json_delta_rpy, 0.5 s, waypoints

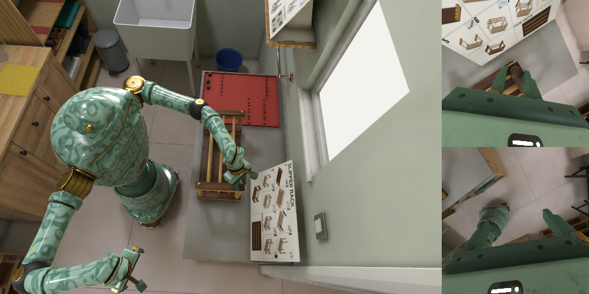R 404 -424 310, 0 0 -100, 0 -100 0, 110. L 665 22 244, 30 -16 -94, -46 -89 1, 34. Base. Camera 660 -317 1297, -12 41 -90, 94 35 3

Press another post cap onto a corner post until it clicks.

{"right": {"position": {"x": -0.3, "y": 0.0, "z": 0.2}, "rotation": {"roll": -0.1, "pitch": -0.1, "yaw": 0.0}}, "left": {"position": {"x": -9.4, "y": 14.0, "z": 49.8}, "rotation": {"roll": 0.2, "pitch": 0.5, "yaw": 1.0}}}
